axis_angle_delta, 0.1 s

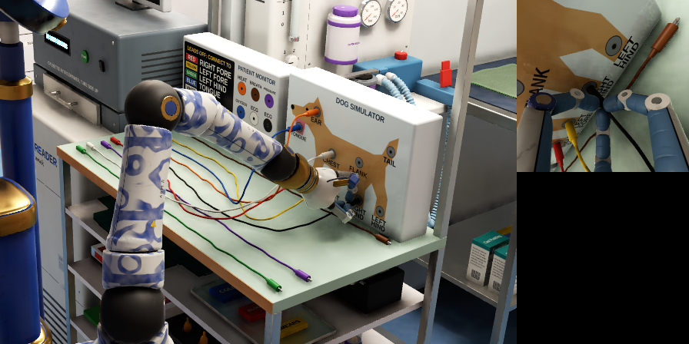R 650 114 46, 82 0 -58, -58 -1 -82, 7, tips 0 -14 131, 8 5 131, -9 6 131. Base. Camera -536 -1068 842, 57 72 -40, 80 -60 5

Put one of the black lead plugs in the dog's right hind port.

position: 0.6 0.2 0.3; rotation: 0.19 0.29 0.94 0.1; gripper: 0.0; thumb: 0.0 0.2 0.0; index: -0.3 -0.2 -0.2; middle: 0.3 -0.2 -0.2
base: 0.0 0.0 0.0
